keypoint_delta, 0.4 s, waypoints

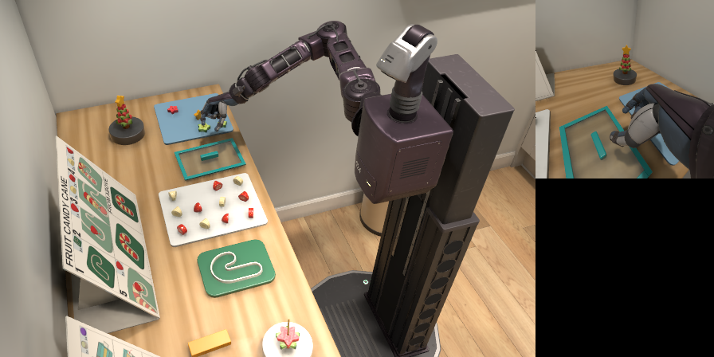R -174 1007 1259, -32 80 -51, -84 0 54, 23, tips 12 15 104, 12 64 105, 6 37 62, -8 33 56, -18 33 50. Base. Camera 1968, 0 70 71, 100 0 0

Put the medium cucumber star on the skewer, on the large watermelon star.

R510537621469502518487502526t500500500i500500500m500500500r500500500l500500500 B500500500
